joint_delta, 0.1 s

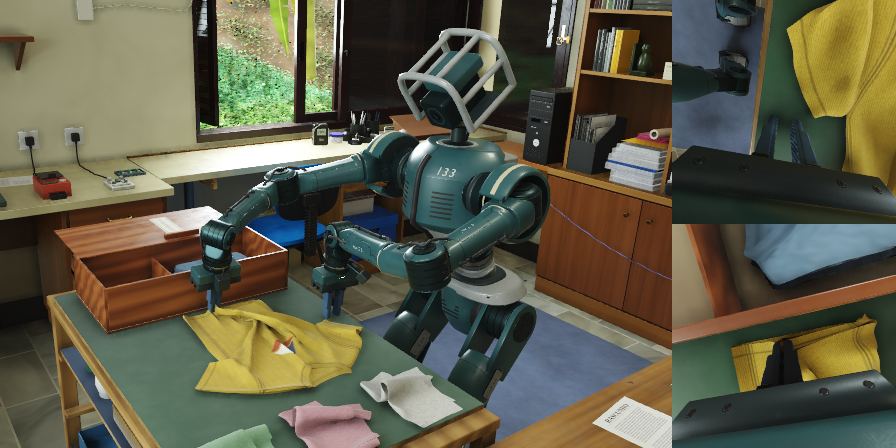R joints 80 20 -90 53 74 -92 -55, 593 -218 40, -3 -25 -97, -100 1 3, 3. L joints 76 8 -95 102 74 -81 4, 348 -66 25, 2 -10 -99, 100 -1 2, 19. Torso joints 347. Base. Camera 1235 1148 764, -56 -76 -32, -81 58 3

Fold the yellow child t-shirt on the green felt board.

R503488503474488525490497 L488500490496496509498502 T499 B500500500
